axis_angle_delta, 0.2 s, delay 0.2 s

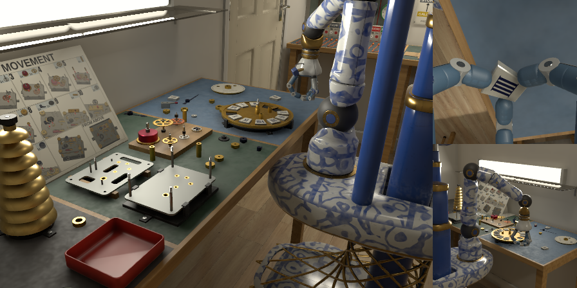R 228 -260 825, 0 -1 -100, 72 -69 1, 29, tips 0 -22 131, 20 10 132, -20 11 132. Base. Camera -137 1118 1269, 42 -81 -41, -88 -47 2

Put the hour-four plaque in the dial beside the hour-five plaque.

position: 1.9 4.4 0.7; rotation: 0.01 0.00 1.00 38.9; gripper: 1.4; thumb: 0.0 0.4 -0.2; index: -1.0 -0.3 -0.5; middle: 1.0 -0.3 -0.5
base: 0.0 0.0 0.0
